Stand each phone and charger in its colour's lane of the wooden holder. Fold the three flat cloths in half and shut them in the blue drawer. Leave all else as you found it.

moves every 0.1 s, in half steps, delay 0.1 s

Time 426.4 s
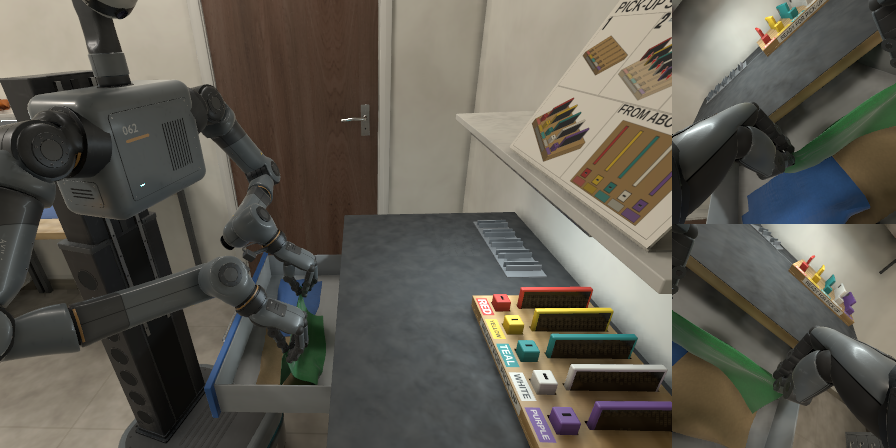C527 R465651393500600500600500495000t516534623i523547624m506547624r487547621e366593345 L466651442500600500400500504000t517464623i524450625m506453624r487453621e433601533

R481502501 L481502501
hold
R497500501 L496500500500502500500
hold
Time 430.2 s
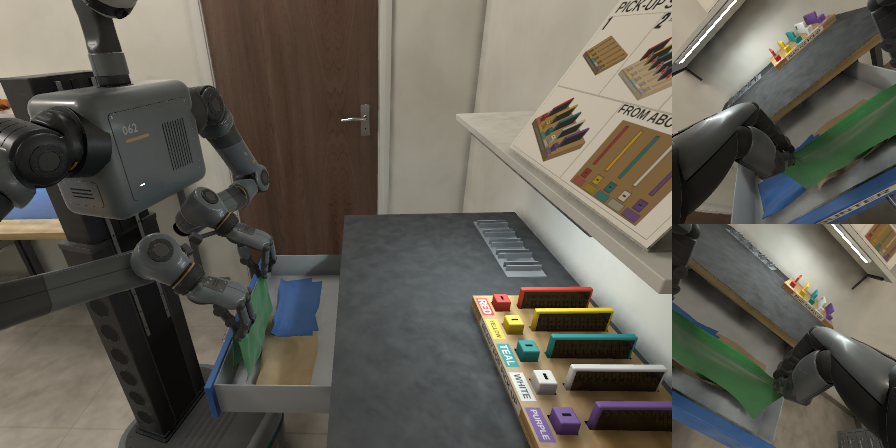C527 R441636394510599499599490495000t516534623i523547624m506547624r487547621e340580341 L443635443511599500401511504000t517464623i524450625m506453624r487453621e424605533

hold
hold
hold
hold
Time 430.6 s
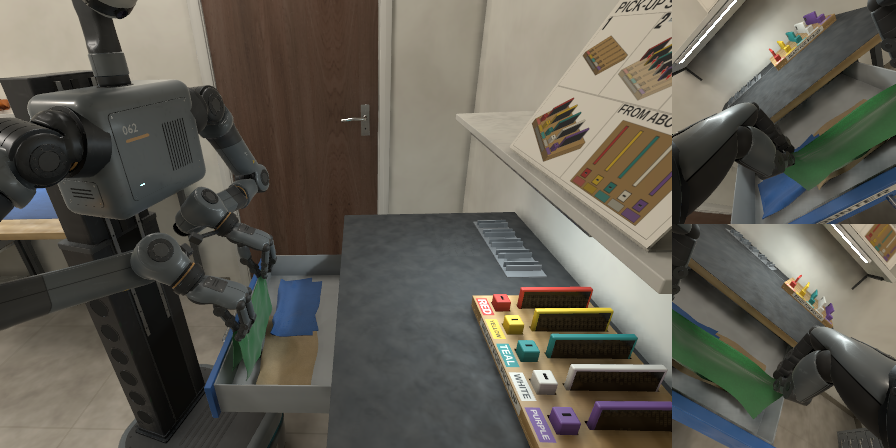C527 R441636394510599499599490495000t516534623i523547624m506547624r487547621e340580341 L443635443511599500401511504000t517464623i524450625m506453624r487453621e424605533

hold
R507510500 L506510501
R513520501499500497500 L513520501498502499500
R519522499 L518524501499502497500
R519520499499500497500 L521520500
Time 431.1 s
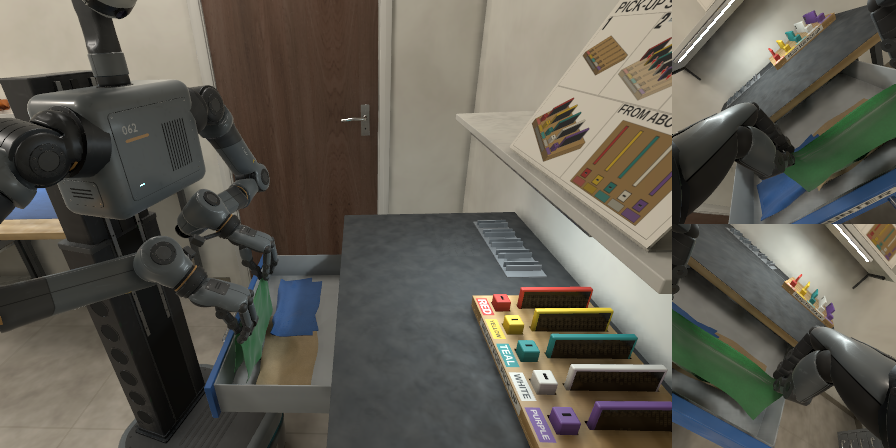C527 R443638395511599499599489495000t516534623i523547624m506547624r487547621e342583343 L445638443511599499401511505000t517464623i524450625m506453624r487453621e424604534

R520518498500500496500 L522518499499500497500
R522518499e514512504 L522518499499500497500
R522518499500500496500 L521518500500500496500
R521518500500500496500 L521518500500500496500
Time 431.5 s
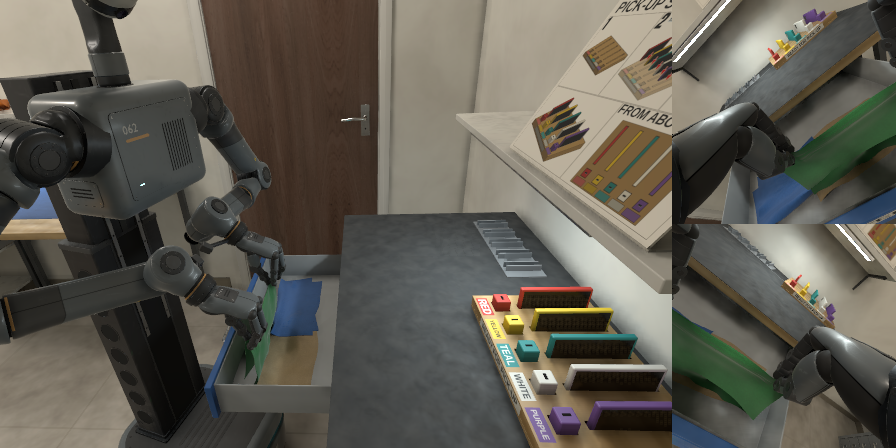C527 R447642394513599499599487495000t516534623i523547624m506547624r487547621e344585344 L449642443513599499401513505000t517464623i524450625m506453624r487453621e425603535

R519518499500500496500 L522518499499500495500
R520518498499500495500 L522518499500500493500
R520520498500500493500 L521518500500500493500
R520520498500500493500 L519520499500500493500
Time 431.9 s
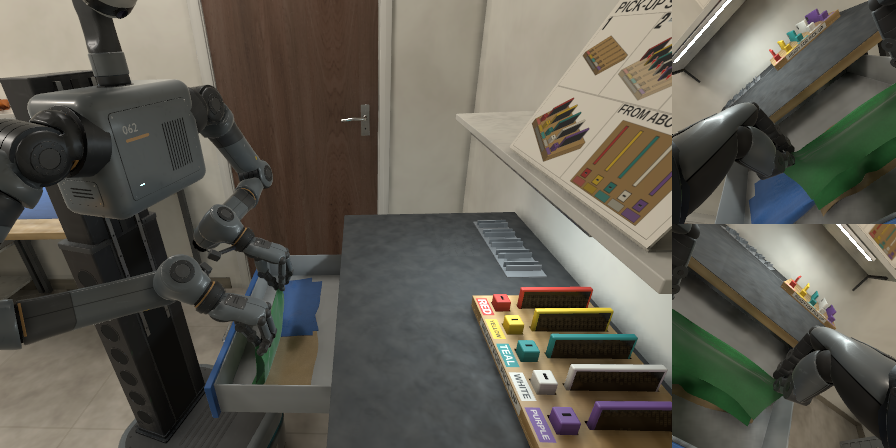C527 R452647394517599499598483496000t516534623i523547624m506547624r487547621e346589346 L454646443518598499402518505000t517464623i524450625m506453624r487453621e427603535

R520518498500500493500 L519520499500500493500
R520518498501500491500 L520520498500500493500
R519520499501500491500 L522518499500500493500
R519520499500500493500 L519518499500500493500
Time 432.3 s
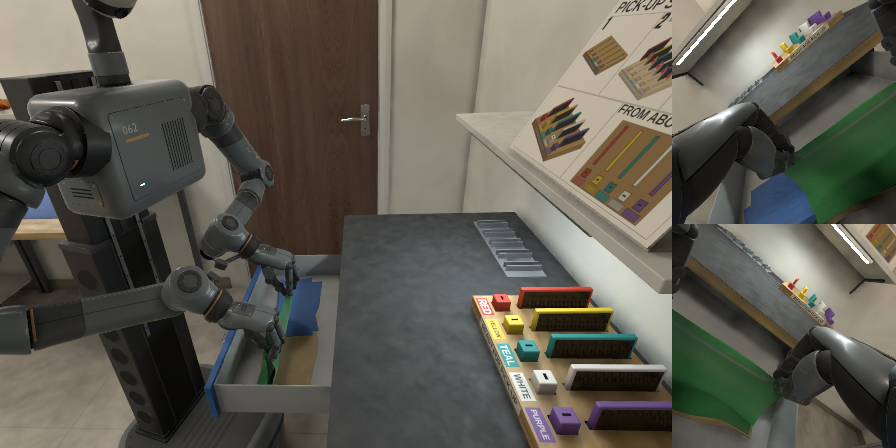C527 R457651394523597499597477496000t516534623i523547624m506547624r487547621e347593350 L459651443523597499403523505000t517464623i524450625m506453624r487453621e428603534

R522520499500500493500 L519518499500500493500
R522520499500500493500 L521520500500500493500
R520520498500500493500 L521518500500500493500
R519518499500500493500e509514512 L519518499499500495500
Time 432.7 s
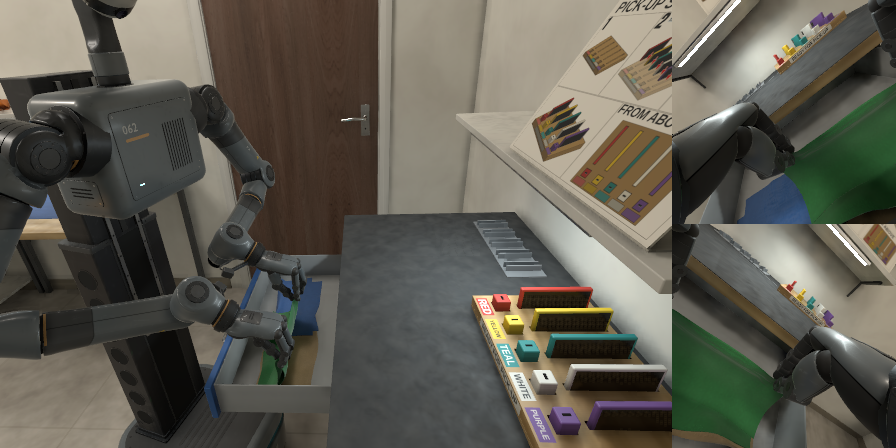C527 R461655394528596499596472496000t516534623i523547624m506547624r487547621e348597354 L463655443528596499404528505000t517464623i524450625m506453624r487453621e429603533

R517520498500500493500 L519520499499500495500
R517520498 L521520500500500493500
R520520498500500496500 L520520498500500493500
R520520498500500493500 L519520499499500495500e511498493
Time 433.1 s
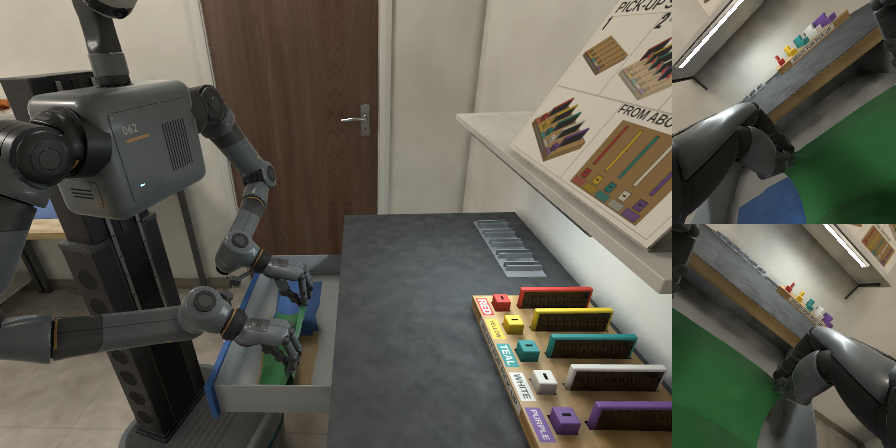C527 R466659393532595499595468496000t516534623i523547624m506547624r487547621e350600357 L467659442532595498406532505000t517464623i524450625m506453624r487453621e430603532

R519520499500502493500 L519518499499500495500
R519520499499502495500 L521518500500500496500
R519520499500500496500 L519520499500500496500
R518520497501500494500 L519520499500500493500
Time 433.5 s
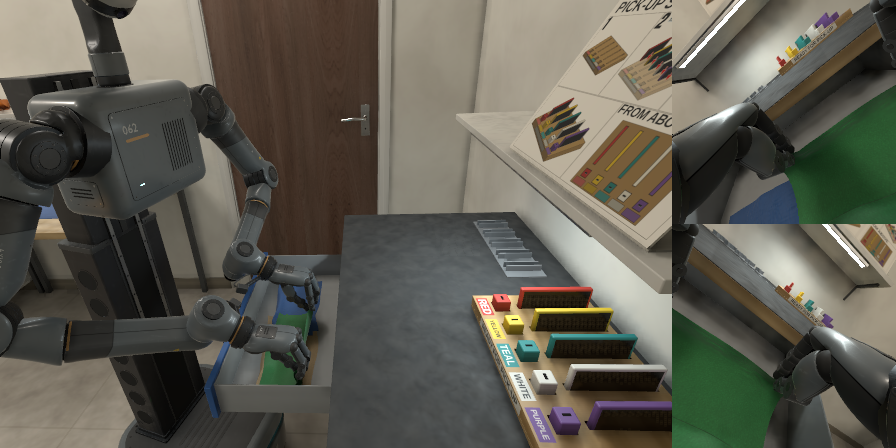C527 R470664393536593498593464495000t516534623i523547624m506547624r487547621e352604362 L472663442536593498407536505000t517464623i524450625m506453624r487453621e431603530

R518518497500500493500 L519520499500500493500
R516518500499500495500 L519518499499500495500
R514514499 L514514499500500496500
R510512499499500497500 L509510501
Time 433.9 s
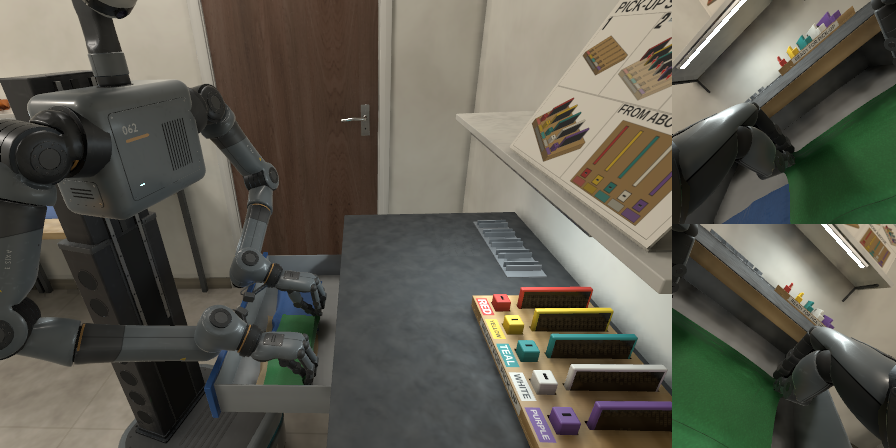C527 R474668393540592498592460496000t516534623i523547624m506547624r487547621e353607367 L476668442540592498409540505000t517464623i524450625m506453624r487453621e432604528

L504504500
hold
hold
hold
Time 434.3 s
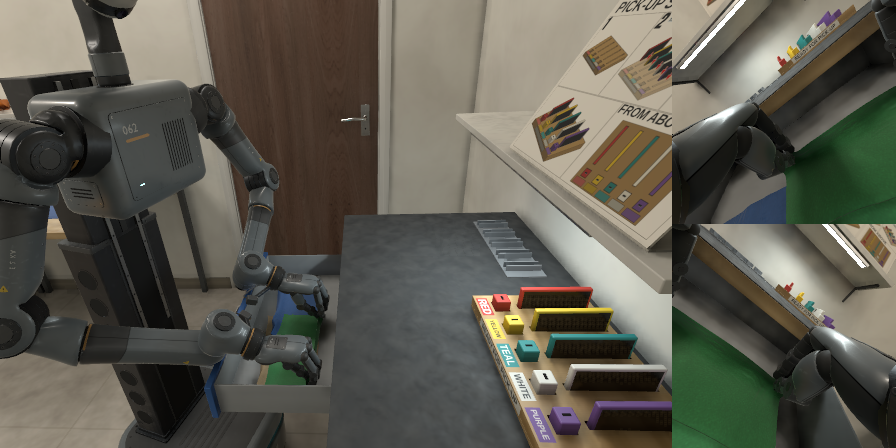C527 R475669393541591498591459496000t516534623i523547624m506547624r487547621e353607369 L477668442541591498409541505000t517464623i524450625m506453624r487453621e432604528

R503500499t504528488i499485492m500493495r500502500 L502500501t503472488i498518491m500507496r500498500
R504498500t502514495i500499498m500504498r499510501 L504498500t501486495i500502498m500496499r499490501
R504496500t501498500i501514502m500516500r499515500 L504498500t500504500i501489500m500482502r499485500
R505498499t501490501i502518502m500521502r499515500 L504498500t499511501i502483500m500478502r499484500
R505498499t501487502i502520500m500518501r499509499 L504498500t499515501i502484499m500482500r499491499
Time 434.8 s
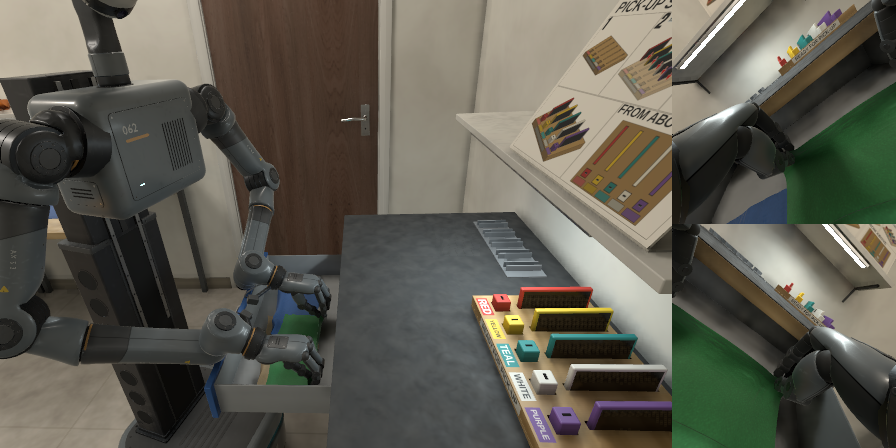C527 R476668393541591497591459496002t516536622i524554625m506557624r486558622e354607368 L477668442541591498409541505002t517463622i524445625m506443625r486442621e433604528

R504498500t500490501i501512499m500508500r499508500 L505496499t499510501m500493499r499492500
R504496500t500497500i500504499m500501499 L505496499i500497500
R504496500 L505498499
R504498500 L504498500t500499500
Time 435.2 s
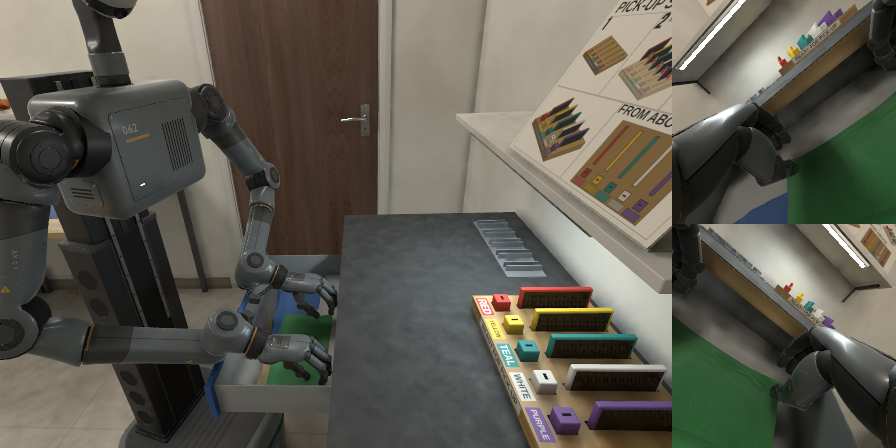C527 R477668393541591498591459496028t517525623i526569624m506569625r486567621e355607368 L479668442541591498409541505028t516475624i526431624m506431625r486433621e433603528

R504498500 L504496500
R502494501 L503494499
R500488500e501494487 L498490499
R496486500e498492483 L496486500
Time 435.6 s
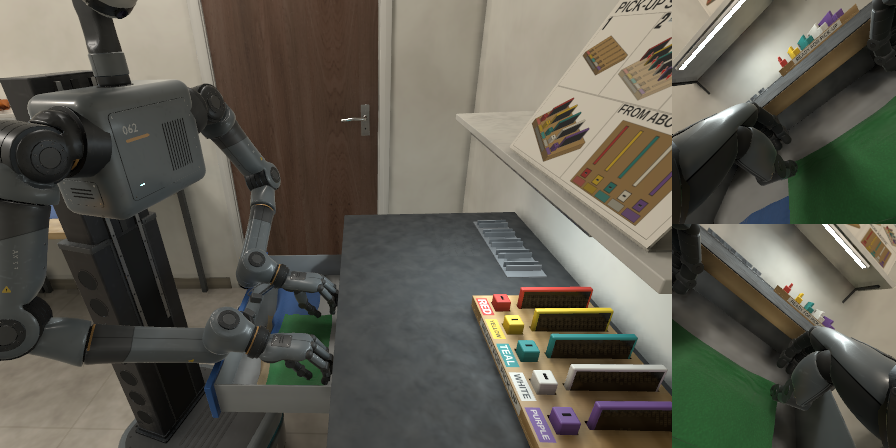C527 R477667393541591498591459496026t517525623i525568624m506568624r486568621e356607367 L479667442541591498409541505026t516474624i525432625m506432624r486432621e433603529

R495482501 L493482500
R493478500 L493478500e505494507
R492474502 L492474502
R488472500 L488472500
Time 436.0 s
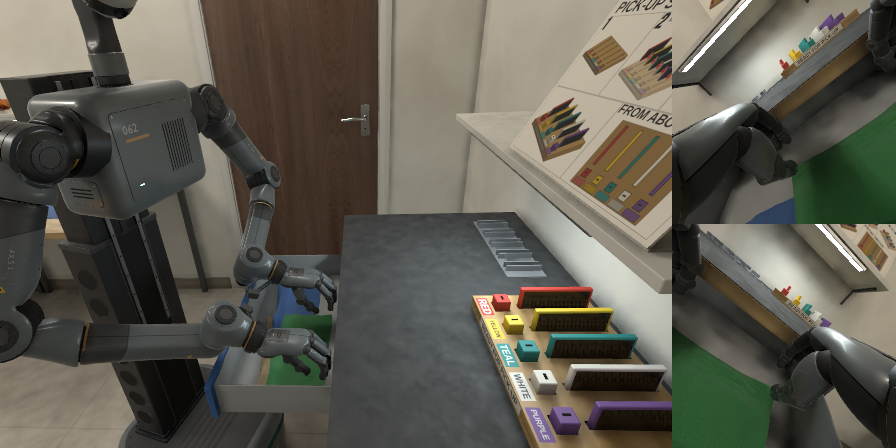C527 R476663393541591498591459496026t517525623i525568624m506568624r486568621e354605363 L478662442541591498409541505026t516474624i525432625m506432624r486432621e434602530

R486468501 L484468500
R483462502 L481464501
R480458502 L481460501
R481458501 L481458501
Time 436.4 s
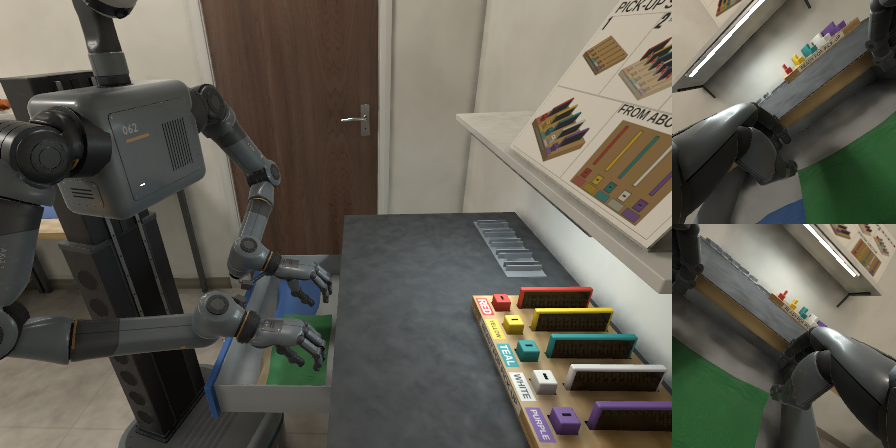C527 R473655393541591498591459496026t517525623i525568624m506568624r486568621e351602359 L475655442540591498409541505026t516474624i525432625m506432624r486432621e432602532

R483462502 L483460502e502494508
R490476501 L490476501
R497492501 L497492501
hold
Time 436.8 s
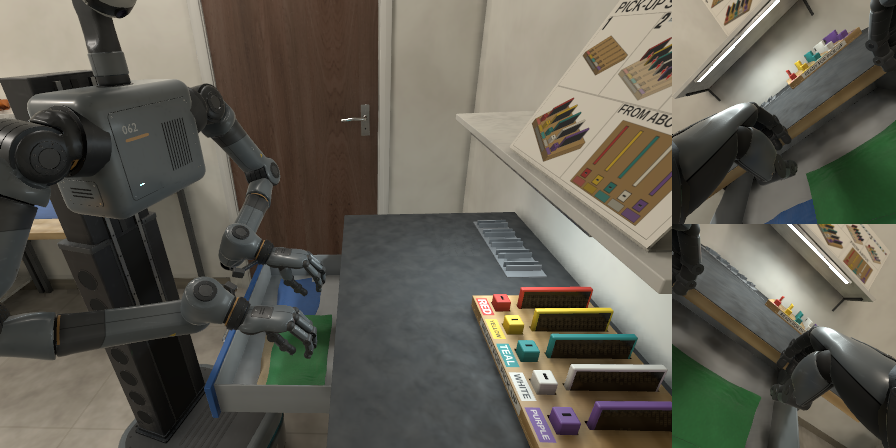C527 R470649393541591498591459496026t517525623i525568624m506568624r486568621e349599357 L472649442541591498409541504026t516474624i525432625m506432624r486432621e433601533

hold
R488496505501500498500t500501500i500499500m500499500r500499500e490496497 L500494504t500503500i500497500m500497500r500497500
R473490510t500504500 L499486509t500509500i501492500m500492500r499491500
R457486514500500496500t500501500 L500478516t500514500i501487500m500487500r499486500
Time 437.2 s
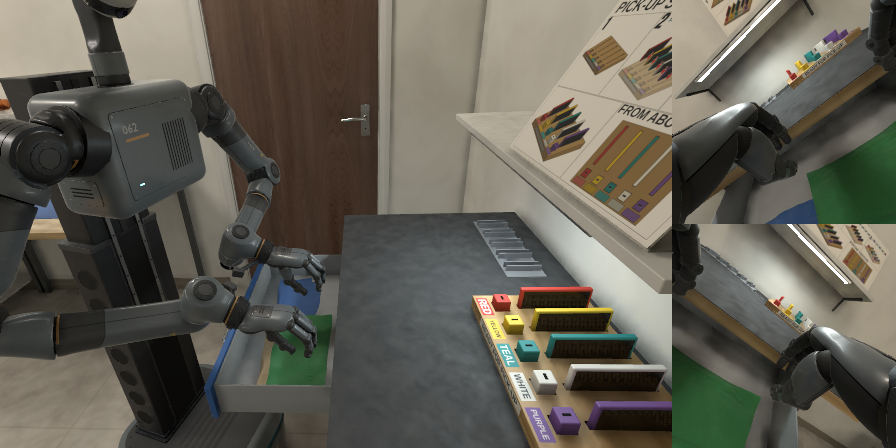C527 R468648394541591498591459495026t517526623i525568624m506568624r486568621e347599357 L472648443541591498409541505029t516476624i526431625m506430624r485430621e433601534

R446482517t500504500i500498500m500499500 L499474522t500517500i502483500m500484500r499484500
R439482522500498496500t500499500i500500501 L499472525t500518500i502482500m500482500r498483500
R438482524500498496500i500500501e437478517 L499470525t500519500i502482500m500482500r498483499
R438484524499500495500i500501500e440476521 L499470525t501516500i501486501m500482500r498483499
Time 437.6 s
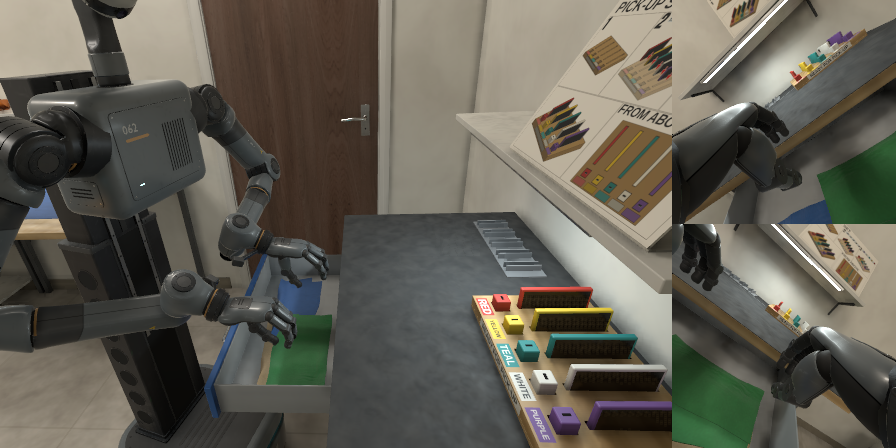C527 R457644398544590498590456496022t517528623i525567625m506567624r486567621e334595360 L472642448541591498409541504068t516495624i527410625m506411625r484411622e432598540

R438486527500500493500e439476525 L501470526t501515498i501486498m500485500r499485500
R440492532501500494500e443478531 L500472528
R442498540501500494500e448478534 L501472531
R446504545500500493500e460480530 L500474532r500499500
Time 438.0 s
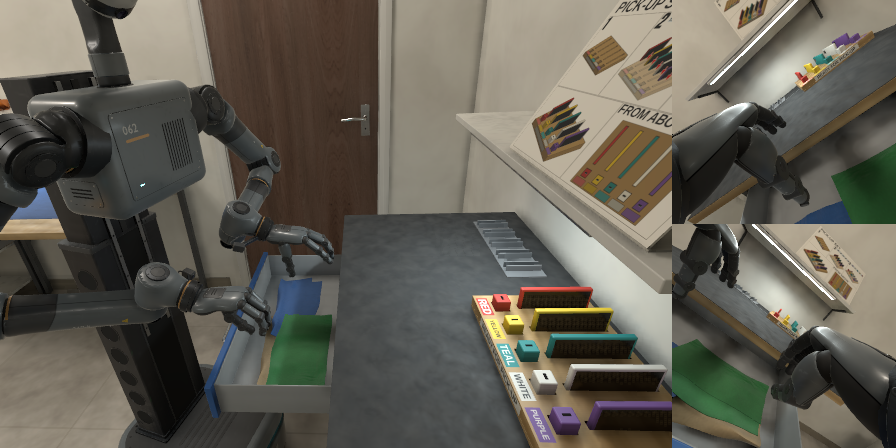C527 R444641404548588498587452496024t517527623i525567625m506567624r486567621e322590366 L472636453541591498409541504096t517512622i529395623m506394625r482393621e432593546

R450510547500500493500e471484518 L500478532
R452512551501500491500 L502480533
R455512550501500491500 L501482535
R453512549500498493500 L502484536e499462534
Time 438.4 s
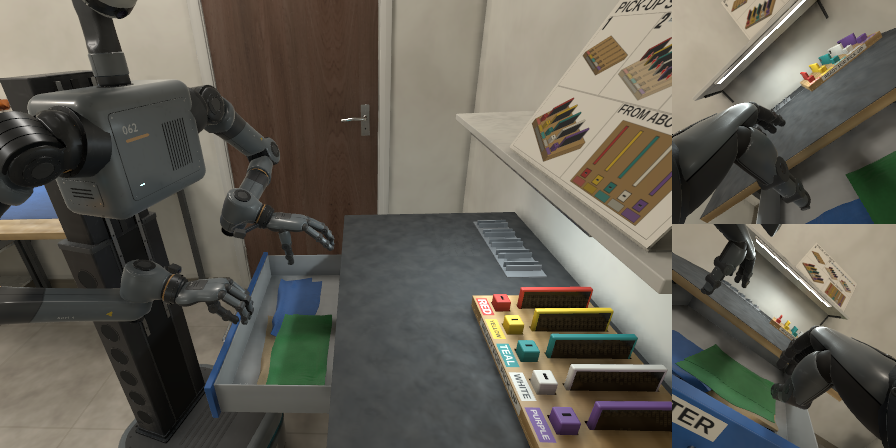C527 R433643415554584498584446495024t517527623i525567625m506567624r486567621e317587369 L472631461541591498409541505096t517513622i529394623m506393625r482393621e431586553

R452512551500498493500 L501486538e499458534
R452514551500500493500 L501488538e498456536
R453512549500500493500 L501488538
R453514549500500493500 L503488539
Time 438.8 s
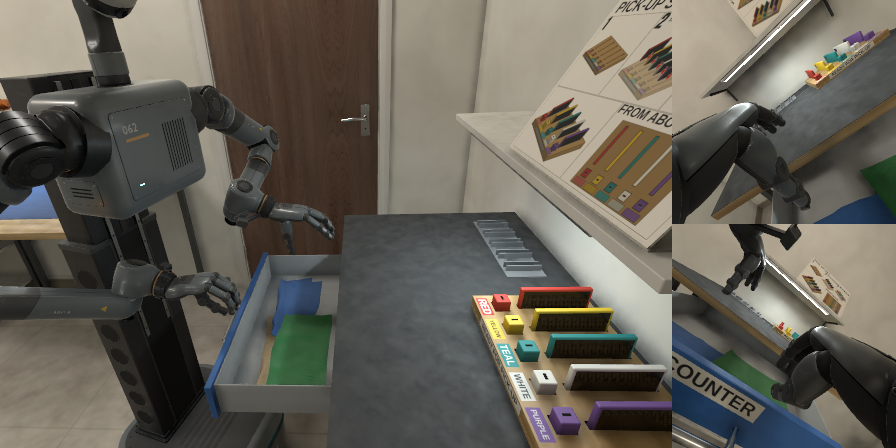C527 R423645426559581498581441496024t517527623i525567625m506567624r486567621e316587371 L472628469541591498409541505096t517513622i529394623m506393625r482393621e431577560

R455518550501500491500 L502490540
R461528547500500493500 L500490539
R467540541499500495500 L501488538
R478552534 L503488539498500499500
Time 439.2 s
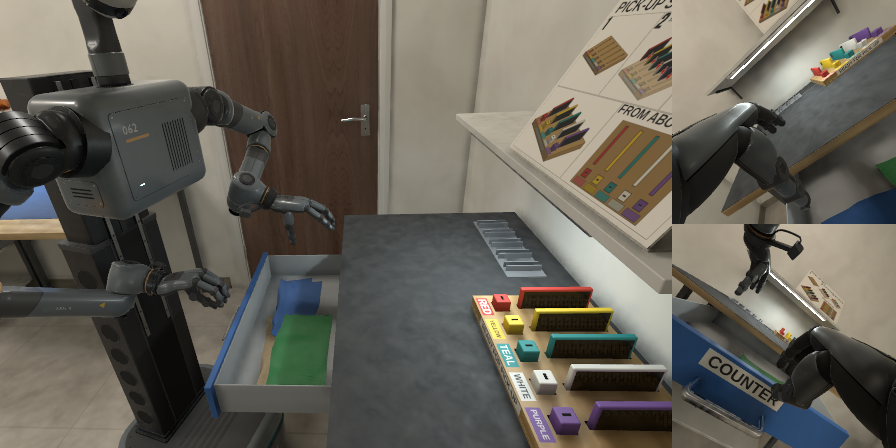C527 R414650436564577497577436496024t517527623i525567625m506567624r486567621e317590375 L473625477541591498409541505096t517513622i529394623m506393625r482393621e429566566

R489560524 L501490538e474454522
R495564516 L502490533e431482527
R497562512 L500490532e403502525
R504556509 L499490534e395506518
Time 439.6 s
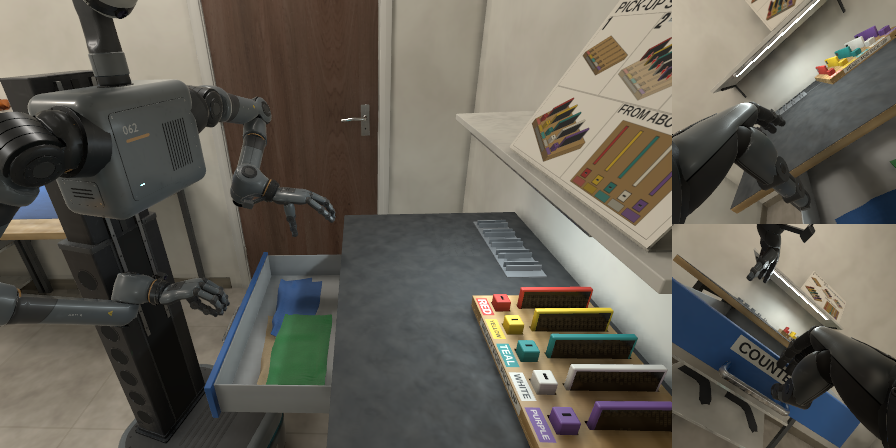C527 R412663441564576497576435496024t517527623i525567625m506567624r486567621e322596380 L473623484540591497409541504096t517513622i529394623m506393625r482393621e416560572

R516550505 L500492532e399506511
R525542501 L502494529500500500500e406508503
R526534499 L502494524e417510496
R522524499 L502494520e432510493
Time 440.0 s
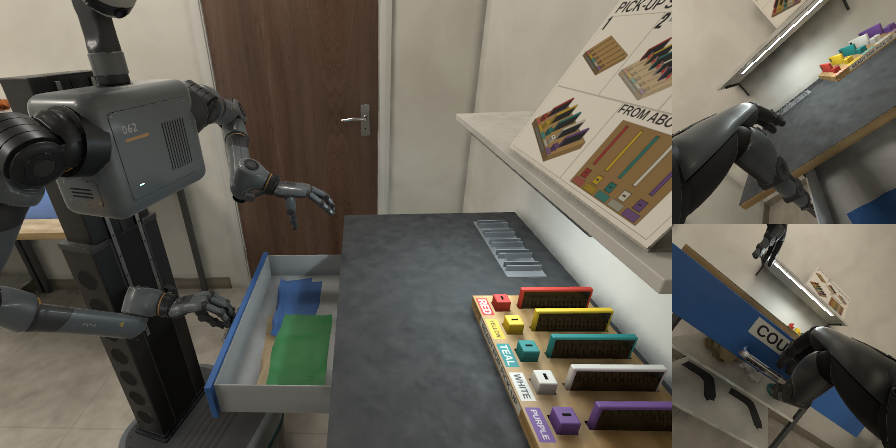C527 R414672442565576497576435496024t517527623i525567625m506567624r486567621e326600382 L473621490540591497409540505096t517513622i529394623m506393625r482393621e401561573

R514516499 L501496514e448510491
R508510498 L499498509e468508491
hold
hold
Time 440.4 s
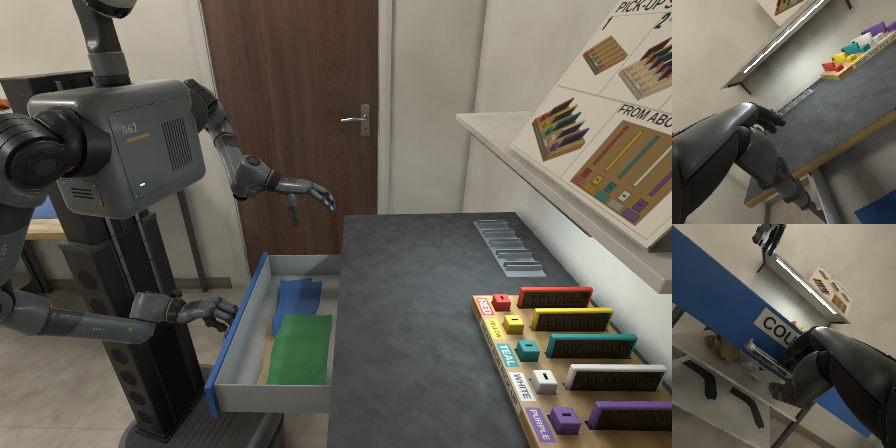C527 R418676442564577497576436496024t517527623i525567625m506567624r486567621e330603383 L473620494540591498409541505096t517513622i529394623m506393625r482393621e389562571

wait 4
R498500499
hold
hold
L499510495500500504500t500499500i500503501m500501499r500501500
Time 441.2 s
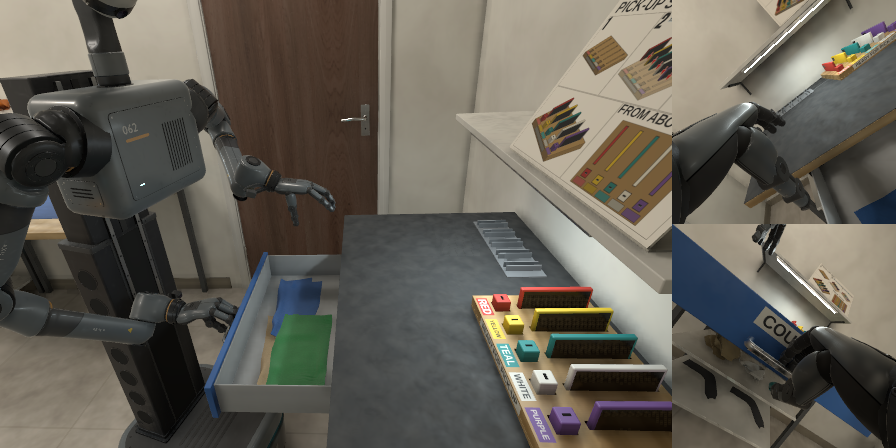C527 R418676442564577497577436496024t517527623i525567625m506567624r486567621e329603383 L473620494541591498409541505096t517513622i529394623m506393625r482393621e389562571

L497520489501500510500t500495502i499510502m500505500r500505500
L496526486502500513500
L496526486500500512500t499492501m500506500r500504500
L496526486500500512500t499492501i500504500m500505500r500504500
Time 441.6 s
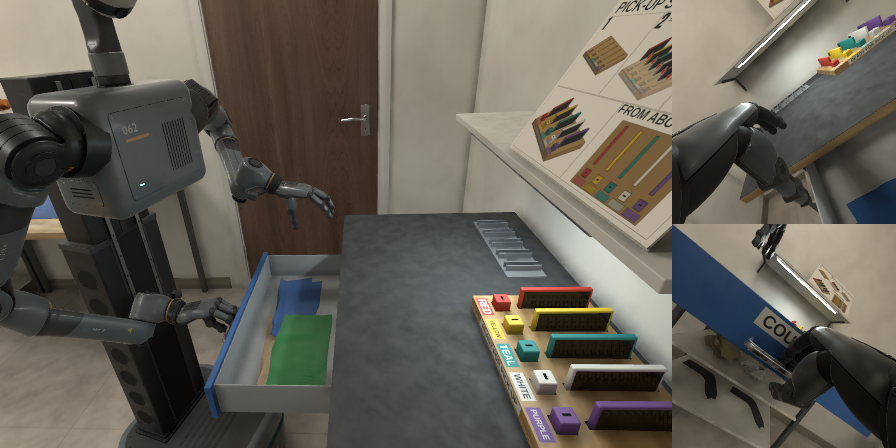C527 R418676442564577497577436496024t517527623i525567625m506567624r486567621e329603383 L472625492534594498406534505092t517509623i528403625m506397625r482398621e392567570

L494526487502500513500i500504500m500505500r500504500
L494526487502500513500t500495500m500505500r500504500
L496526486500500512500t500496500i500504500m500505500r500504500
L496526486500500512500t500496500i500504500m500505500r500504500e518520492
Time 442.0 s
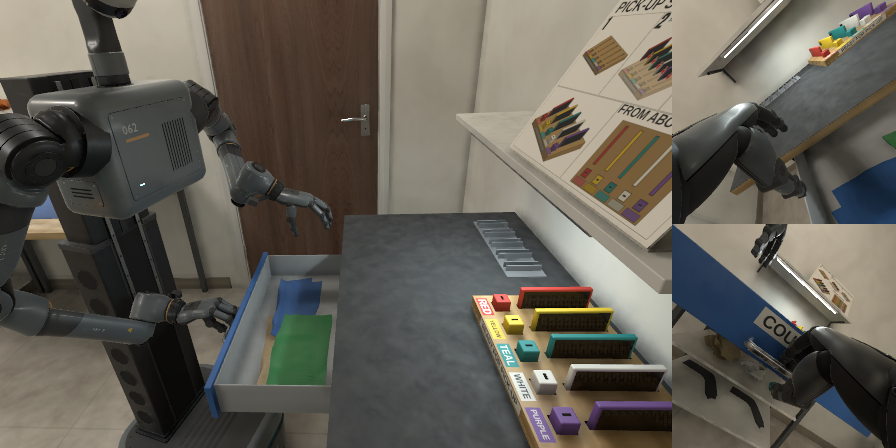C527 R417676442564577497577436496024t517527623i525567625m506567624r486567621e329603383 L471631489526597499404526505079t517501624i528407625m506404625r483402621e394572568

L495526485501500514500t500496500m500505500r500504500
L496526486502500513500t500496500i500504500m500505500r500504500
L498528487500500512500t500496500i500504500m500505500r500504500
L497530489500500512500t500496500m500505500r500504500
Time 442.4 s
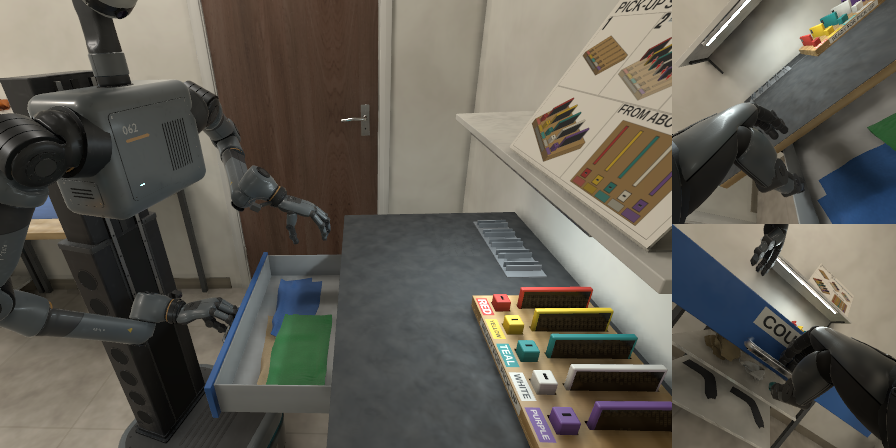C527 R418676442564577497577436496024t517527623i525567625m506567624r486567621e329603383 L470637486517599500402517505069t517496624i527412625m506410624r483407621e398577566

L499530490500500512500t500496500i500504500m500505500r500504500
L500530488502500513500t500496500i500504500m500505500r500504500
L502530489501500514500t500496500i500504500m500505500r500504500
L503530490500500512500t500496500i500504500m500505500r500504500
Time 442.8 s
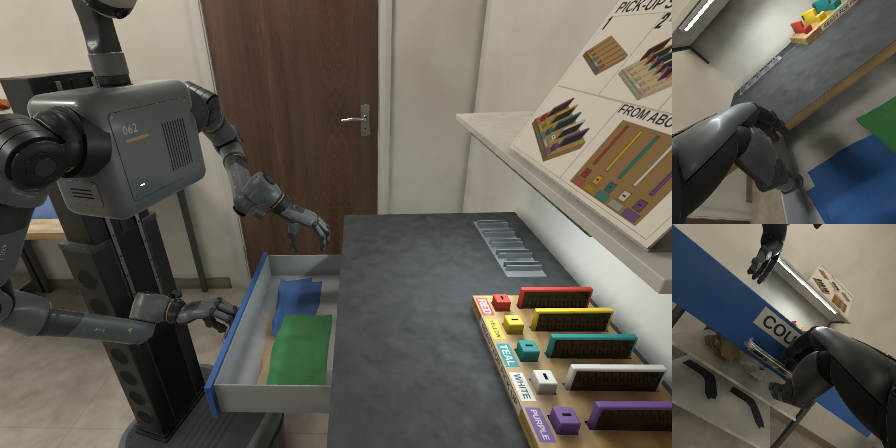C527 R417676442564577497577436496024t517527623i525567625m506567624r486567621e329603383 L469643483508600500400508505059t517492624i527416625m506416625r484412621e401582563

L502532492500500512500t500496500i500504500m500505500r500505500e519514490
L503532490500500512500t500496500i500505500m500505500r500505500
L504532493500500512500t500496500i500505500m500505500r500505500
L504532493500500512500t500496500i500505500m500505500r500505500
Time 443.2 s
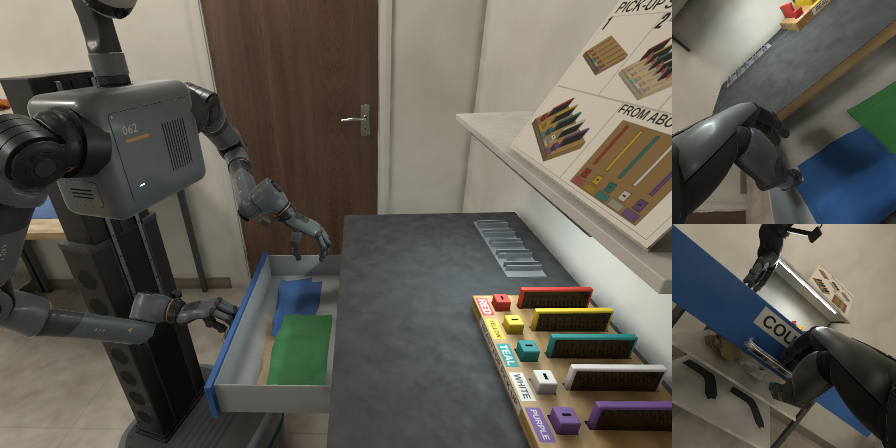C527 R418676442564577497577436496024t517527623i525567625m506567624r486567621e329603383 L470650482499600500400499505049t517487624i526421625m506422625r484417621e404586561

L506532494501500510500t500496500i499506500m500505500r500505500
L506532494501500510500t500496500i499506500m500505500r500505500
L504532493499500509500t500496500i499506500m500505500r500505500
L504532493499500509500t500496500i499506500m500505500r500505500
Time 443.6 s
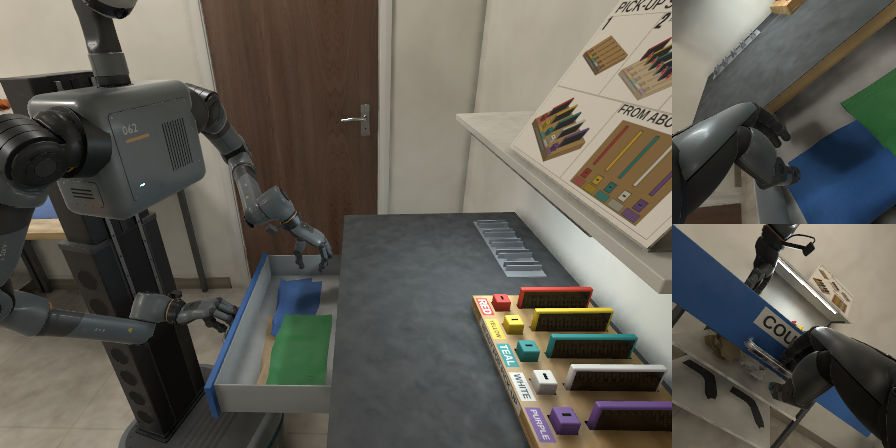C527 R417676442564577497577436496024t517527623i525567625m506567624r486567621e329603383 L470658480491600501401490505038t517483624i526428625m506428625r485423621e407589558

L505532496500500507500t500496500i499506500m500505500r500505500
L504532498501500505500t500495500i499506500m500505500r500506500
L502532497500500504500t500495500i499507500m500505500r500506500
L501532498t500495500i499507500m500505500r501506500e507506492
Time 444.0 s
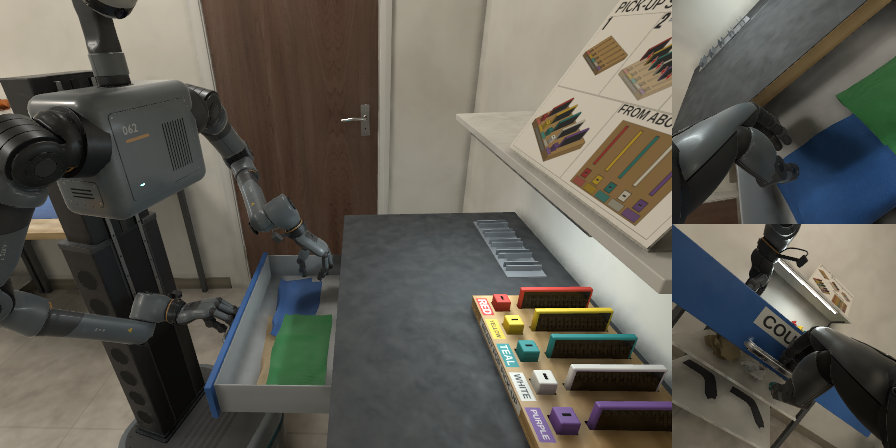C527 R418676442564577497577436496024t517527623i525567625m506567624r486567621e329603383 L471665479485599501401485505027t517478624i525436625m506434625r485430621e408592555

L500530500t500495500i499507500m500505500r501506500
L500524500t500495500i499507500m500505500r501506500
L500518500t500495500i499507499m500505500r501506500
Lt500494500i499506499m500505500r501506500
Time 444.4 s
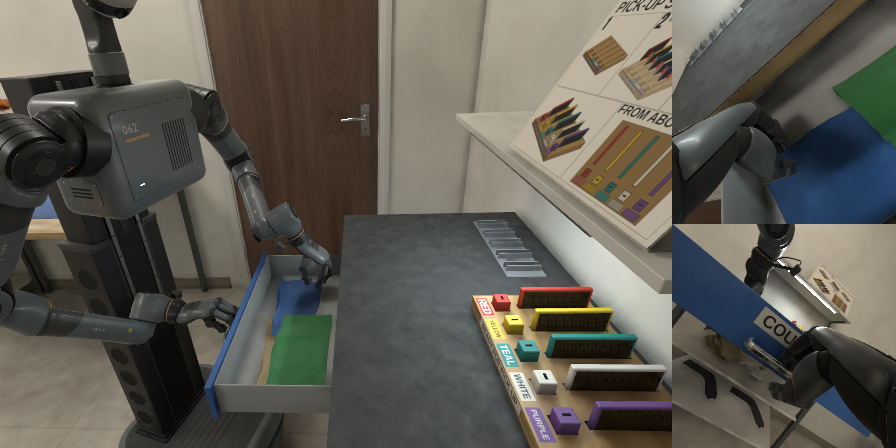C527 R418676442564577497577436496024t517527623i525567625m506567624r486567621e329603383 L471670479485599501401485505016t517473624i524443625m506439625r486436621e409593554

L500502500t500494500m500505500r501506500
Lt500494500m500505500r501506500
Lt500494500m500505500r501506500
Lt500494500r500505499
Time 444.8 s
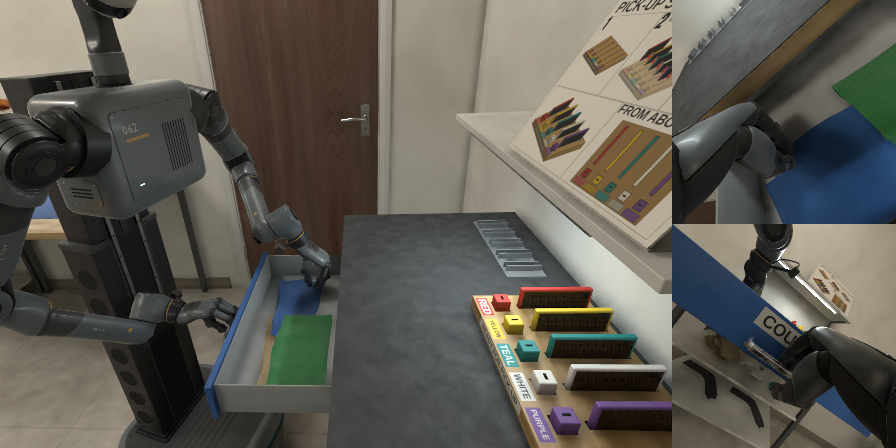C527 R418676442564577497577436496024t517527623i525567625m506567624r486567621e329603383 L471671479485599501401485505002t517466624i524449624m506446625r487444621e409593553

L500506500t500494500
L500512500t500498499
L500510500t501490496i500505498m500503498r500501500
L500506500t502479491i499512495m500506497
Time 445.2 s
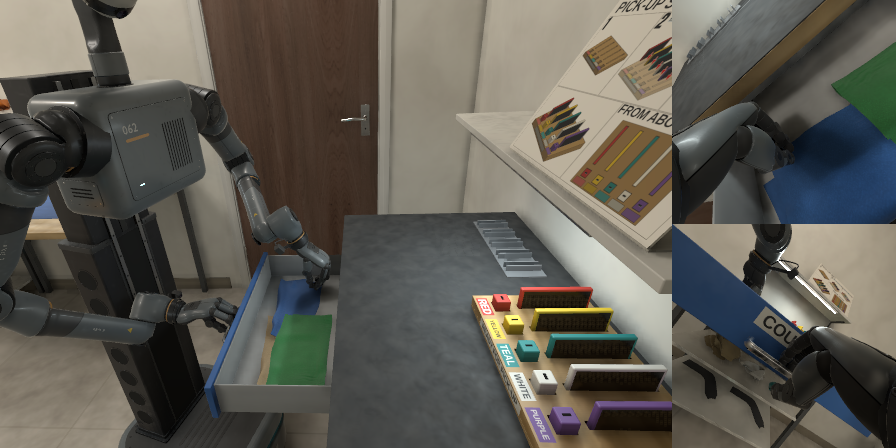C527 R418676442564577497577436496024t517527623i525567625m506567624r486567621e329603383 L471673479485599501401485505000t517461624i524448625m506448625r487448621e409594553

Lt504470485i499518491m500509495
L500502500t503477490i499514494m500506497
L500502500t503486494i499510496m500504498
L498504499t501495498i500505498m500501500
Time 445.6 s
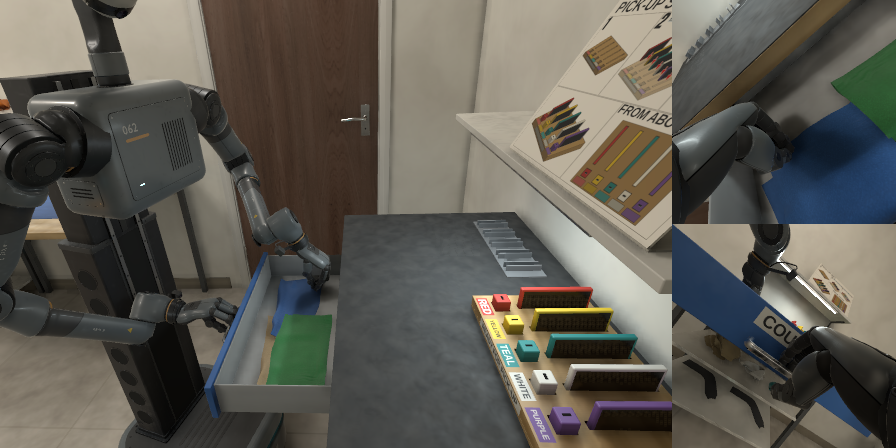C527 R418676442564577497577436496024t517527623i525567625m506567624r486567621e329603383 L471674479485599501401485505000t516456622i524449624m506450624r487449621e409594553

Lt501501500i500501500m500499501
L499502502t500501500
hold
Lt501494498i499506498m500502499r500504500
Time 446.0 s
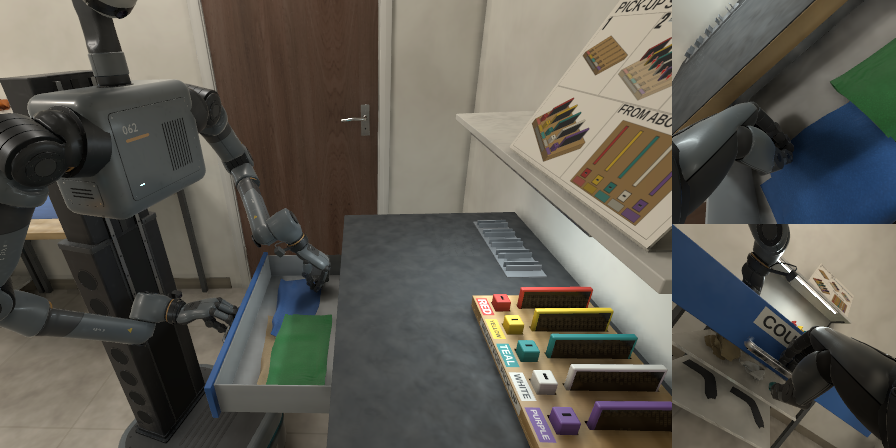C527 R418676442564577497577436496024t517527623i525567625m506567624r486567621e329603383 L471674479485599501401485505000t516459623i524448625m506450625r487449621e408594553

L500500500t502481492i499513495m500506497
Lt504471485i498519491m500509495
Lt505471485i498519491
L500502500
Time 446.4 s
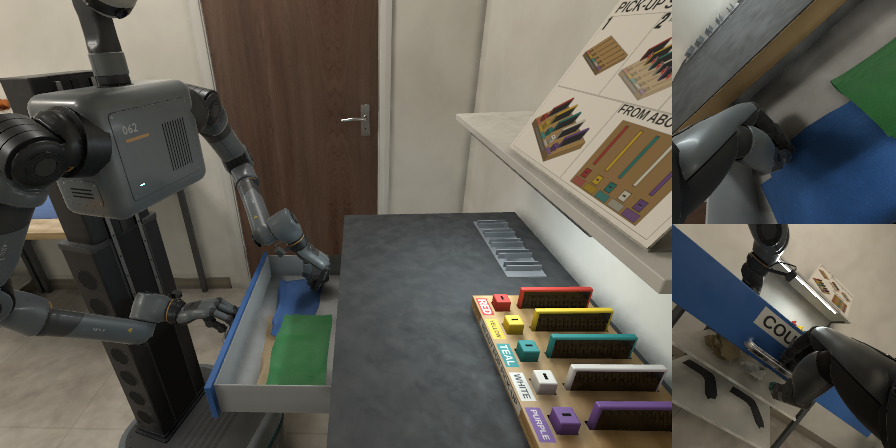C527 R418676442564577497577436496024t517527623i525567625m506567624r486567621e329603383 L471674479485599501401485505000t515456622i524450625m506450624r487452621e408594553

Lt506473486i498519490m500509495
L500502500
L498504499i498519491
hold
hold
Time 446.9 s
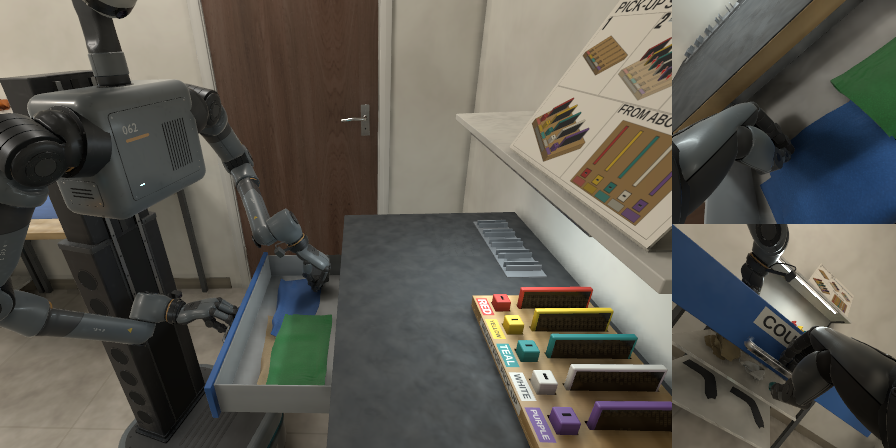C527 R417676442564577497577436496024t517527623i525567625m506567624r486567621e329603383 L471675479485599501401485505000t515455621i524450624m506450624r487453621e408594553

L500504500
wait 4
L498502503
L497502505
L496502507
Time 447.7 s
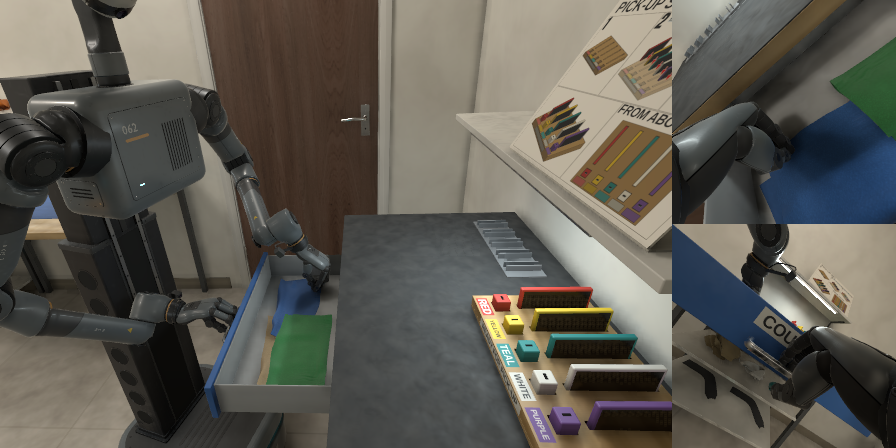C527 R417676442564577497577436496024t517527623i525567625m506567624r486567621e329603383 L471674479485599501401485505000t515455621i524450625m506450624r487453621e408594553

L496502507
L496502507
L497502510
L497502510
